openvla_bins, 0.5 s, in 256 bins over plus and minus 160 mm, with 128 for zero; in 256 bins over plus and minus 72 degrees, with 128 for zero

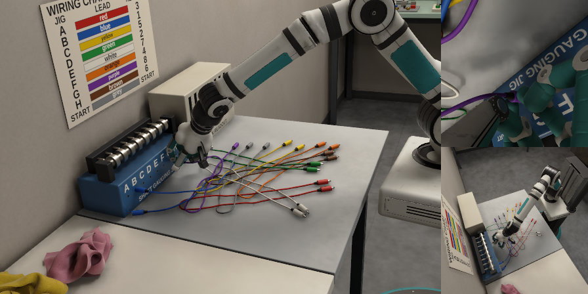R -109 41 1355, -38 62 68, -70 -67 22, 19, tips 0 28 100, 26 -8 108, 11 3 140, -10 8 142, -26 -9 108. Camera 666, -8 -90 -43

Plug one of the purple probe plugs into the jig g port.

123 127 130 128 119 125 5 128 128 128 128 128 128 128 128 128 128 128 128 128 128 128
